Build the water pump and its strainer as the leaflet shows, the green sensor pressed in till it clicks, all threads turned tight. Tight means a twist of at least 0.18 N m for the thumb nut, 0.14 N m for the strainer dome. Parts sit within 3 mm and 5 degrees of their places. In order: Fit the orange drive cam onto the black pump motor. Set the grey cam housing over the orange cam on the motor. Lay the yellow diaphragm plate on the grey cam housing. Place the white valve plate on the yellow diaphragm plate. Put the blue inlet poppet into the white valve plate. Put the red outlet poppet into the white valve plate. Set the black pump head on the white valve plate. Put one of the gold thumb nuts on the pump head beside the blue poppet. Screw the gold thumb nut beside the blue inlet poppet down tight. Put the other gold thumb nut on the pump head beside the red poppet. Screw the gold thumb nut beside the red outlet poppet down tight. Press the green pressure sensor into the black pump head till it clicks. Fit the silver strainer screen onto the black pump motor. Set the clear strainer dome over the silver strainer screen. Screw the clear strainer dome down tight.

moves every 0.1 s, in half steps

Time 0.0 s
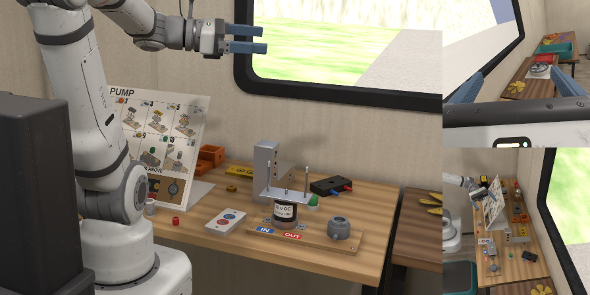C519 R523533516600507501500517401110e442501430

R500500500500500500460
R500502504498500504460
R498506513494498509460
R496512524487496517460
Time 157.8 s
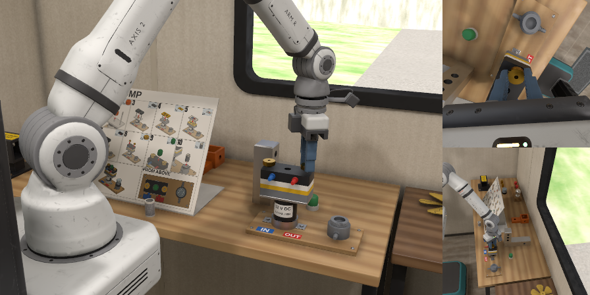C519 R550603510501600500512500401024e489485470

hold
hold
hold
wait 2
R500500500500548500500
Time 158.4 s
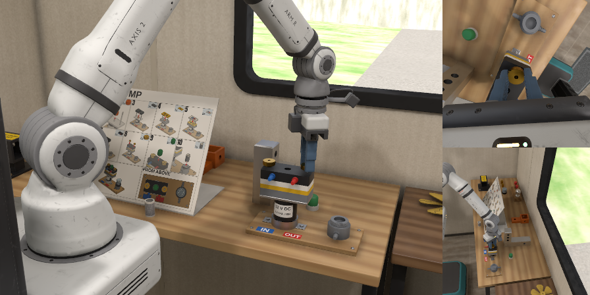C519 R550603510501600500512500401024e489485470

R500500500500594500500
R500500500500612500500
R500500500500614500500
R500500500500614500500
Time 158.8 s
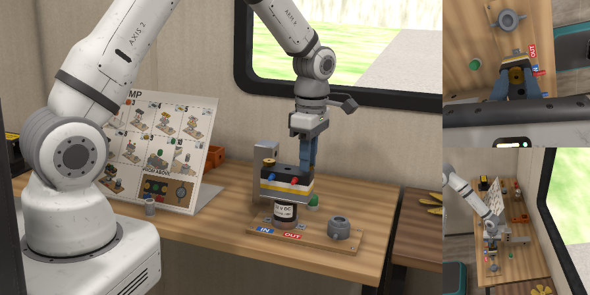C519 R549603510501600500439500421024e489485470

R500500500500612500500
R500500500500614500500
R500500500500614500500
R500500500502614499500
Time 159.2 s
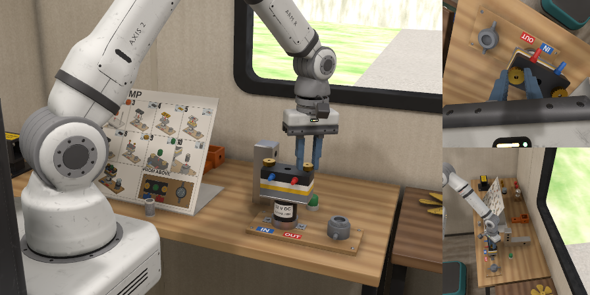C519 R549603510500600500400500494024e489485470

R500500500501614497500
R500500500499614498500
R500500500500612500500
R500500500500612500500
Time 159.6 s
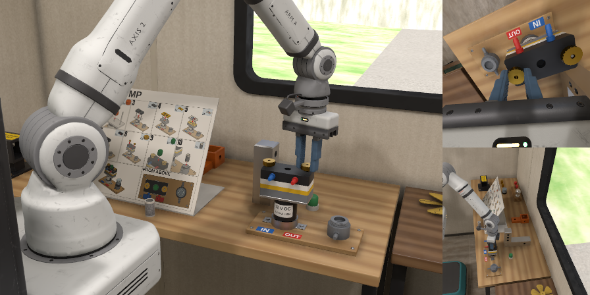C519 R549603510500600500430500571024e489485470

R500500500499614498500
R502500499499614498500
R502500499499614498500
R502500499499614498500
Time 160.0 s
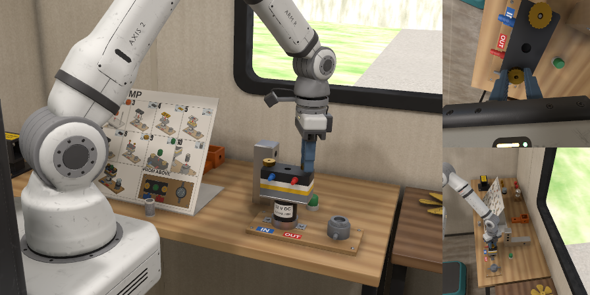C519 R549603510500600500508500600024e489485470

R502500499499614498500
R502500499499614498500
R502500499499614498500
R502500499499612498500
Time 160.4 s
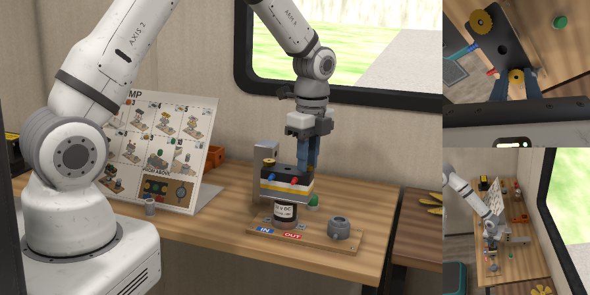C519 R549603510500600500581500559024e489485470

R502500499499612498500
R502500499499614498500
R502500499499614498500
R502500499499614498500
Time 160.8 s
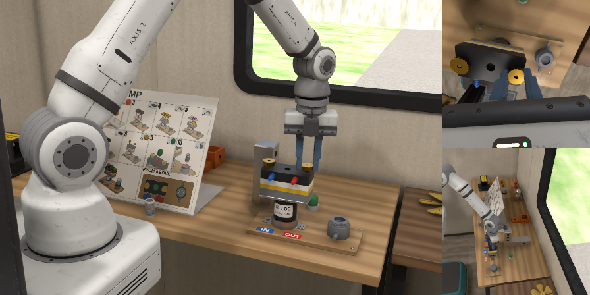C519 R549603510500600500597500478024e489486470

R500500500500606500510
R500500500500566500500
R500500500499524498500
hold
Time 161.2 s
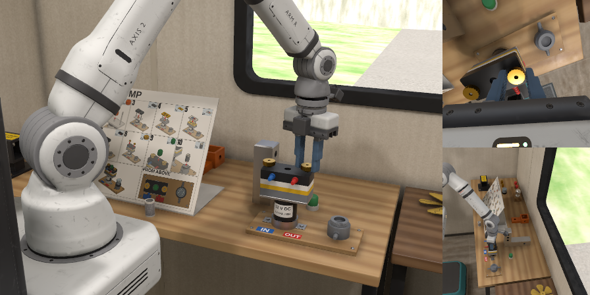C519 R550603510501600500574499433034e489485470

R499500498500492500500
R499500498500450500500
R500500500500406500500
R500498500498386501500
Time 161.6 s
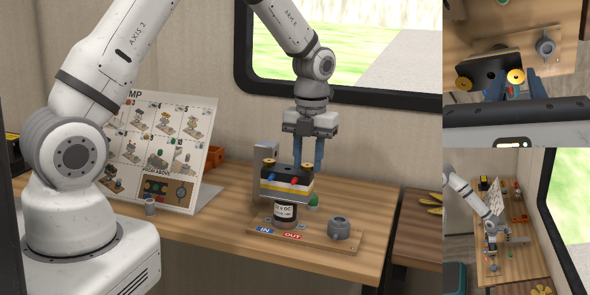C519 R549603510501600500593499463034e489485470

R500498500498382501500
R500500500500382500500
R500500500501382502500
R500500500501382502500
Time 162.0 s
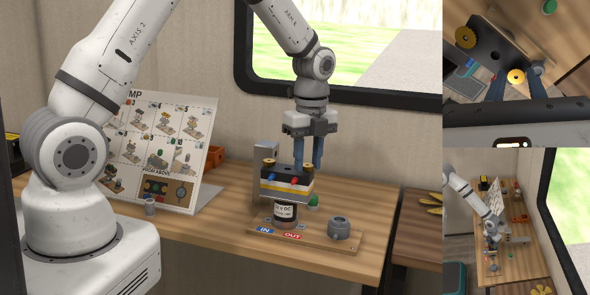C519 R549603510501600500587500549034e489485471

R500500500500382500500
R499500498500382500500
R499500498500382500500
R500500500500382500500
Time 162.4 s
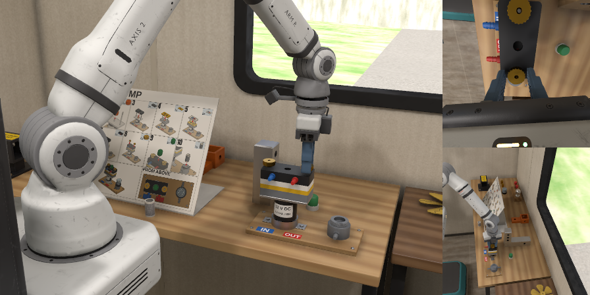C519 R549603510501600500517500599034e489485470

R500498500498380501500
R500498500498380501500
R500500500500382500500
R500500500500382500500
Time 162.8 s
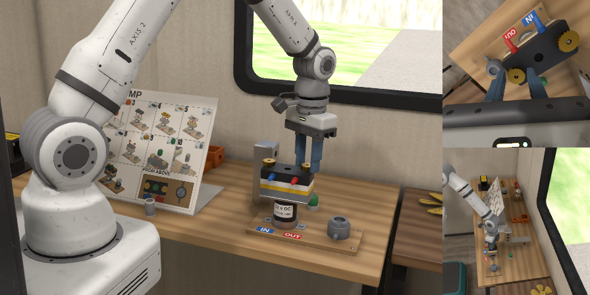C519 R549603510501600500433501574034e489485470

R500500500500382500500
R500500500500382500500
R500500500500382500500
R500500500500382500500
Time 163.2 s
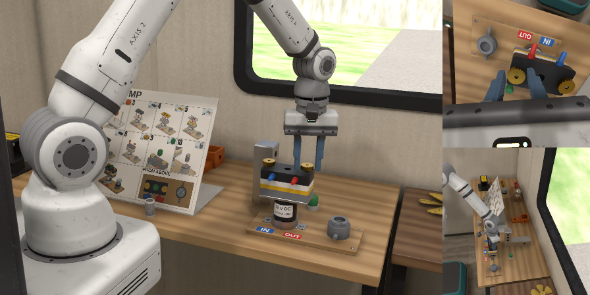C519 R550603510501600500400501495034e489485470

R500500500500382500500
R500500500498382501500
R500498500498382501500
R500498500500382500500
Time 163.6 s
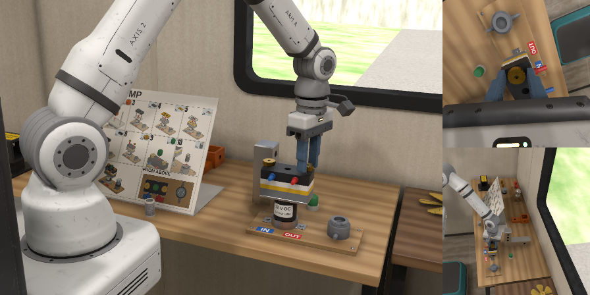C519 R550603510500600499441500419034e489486471

R499500498500382500500
R499500498500382500500
R500500500500390500481
R500500500500432500500
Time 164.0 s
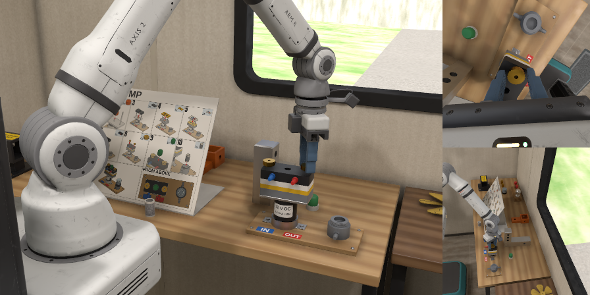C519 R549603510501600499524499403034e489485471

R500500500500476500500
hold
hold
hold
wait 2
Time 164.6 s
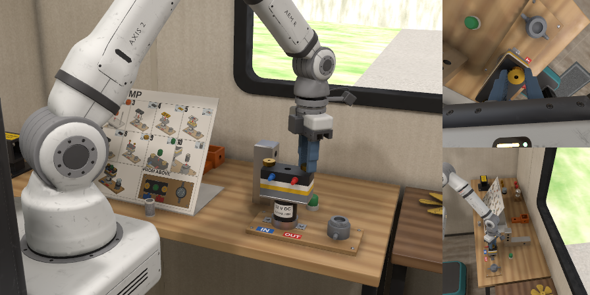C519 R549603510501600499534499406026e489485471

R500500500500548500500
R500500500500598500500
R500500500500618500500
R500500500502618499500
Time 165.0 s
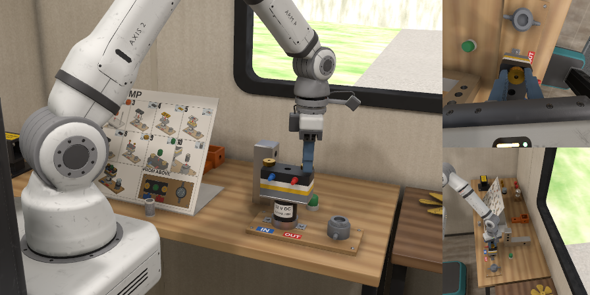C519 R549603510501600499477499403026e489486471

R500500500502618499500
R500500500500618500500
R500500500500618500500
R500500500502618499500
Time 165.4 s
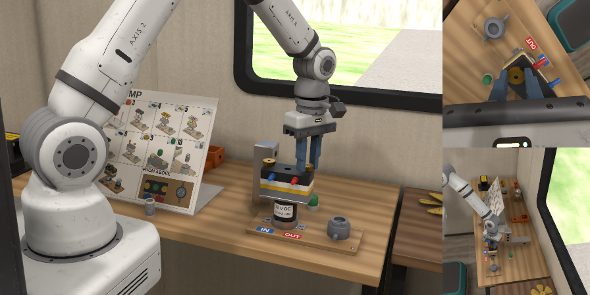C519 R549603510500600499410500457026e489486471

R500500500502618499500
R500500500500618500500
R500500500499618498500
R500500500499618498500
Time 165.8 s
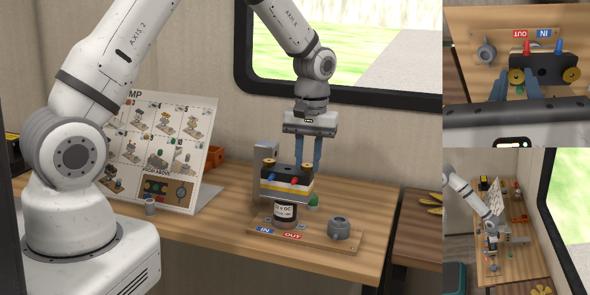C519 R549603510500600500410501543026e489486471

R500500500500618500500
R500500500500620500500
R500500500499620498500
R500500500499618498500
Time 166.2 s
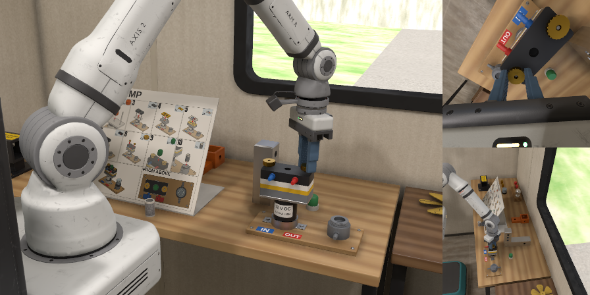C519 R549603510500600500477500597026e489486471

R500500500499618498500
R500500500499618498500
R500500500500618500500
R500500500500618500500
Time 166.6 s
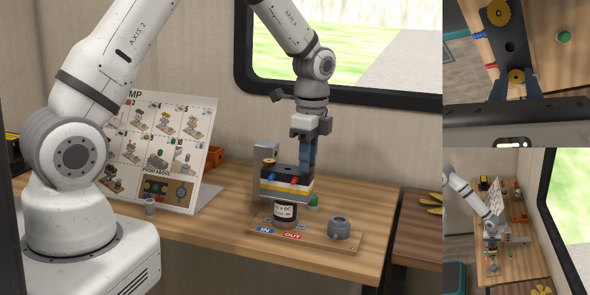C519 R549603510500600500561500579026e489486471

R500500500500618500500
R500500500500618500500
R500500500499618498500
R500500500499618498500
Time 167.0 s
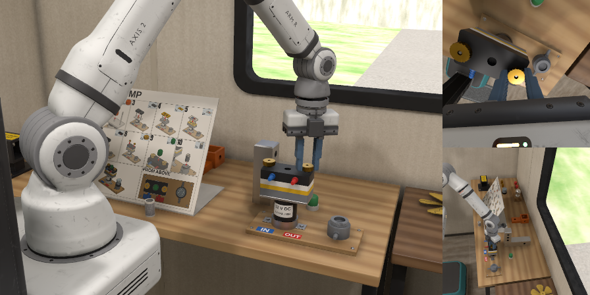C519 R549603510500600500600500502026e489486471

R500500500500618500500
R500500500502610499510
R500500500501570497509
hold
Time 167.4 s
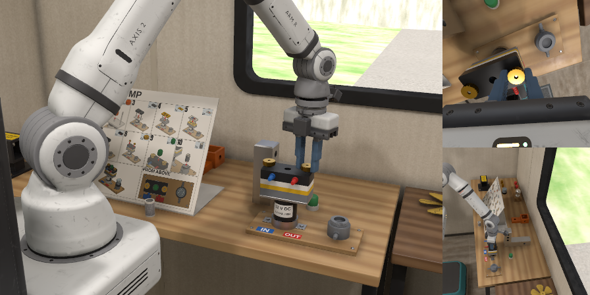C519 R549603510501600500575499434030e489486471

R500498500500504500500
R500498500500492500500
R502500499500450500500
R500500500500406500500
